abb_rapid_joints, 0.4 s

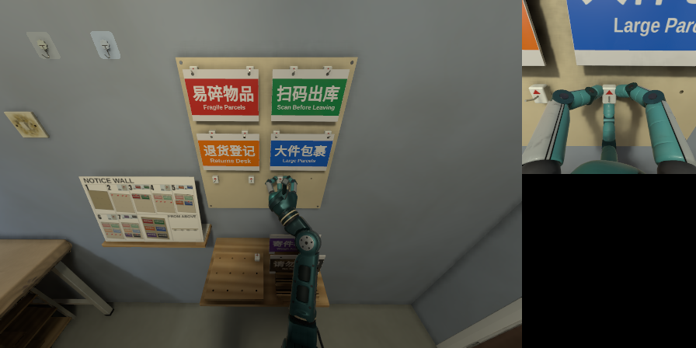R joints -74 26 107 75 -46 64, 144 611 357, 8 100 3, 87 -5 -50, 20, tips 0 -18 152, 16 9 152, -16 9 152. Torso joints 594. Base. Head 86 33. Camera 36 84 734, 6 84 -54, 100 -7 0
MoveAbsJ [-74.2,25.8,107.2,75.4,-46.0,63.8], vmax, fine, tool0;
g_MoveTo 20.3;
Set_thumb [0.0,-17.9,151.8];
Set_index [16.4,9.5,151.6];
Set_middle [-16.0,9.2,151.8];
Set_torso [594.0];
Set_base [0.0,0.0,0.0];
Set_head [86.0,33.0];

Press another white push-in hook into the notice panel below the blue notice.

MoveAbsJ [-74.7,27.9,103.0,76.7,-45.1,61.2], vmax, fine, tool0;
g_MoveTo 21.7;
Set_thumb [0.0,12.2,132.7];
Set_index [-19.6,-11.5,122.4];
Set_middle [20.2,-11.9,121.5];
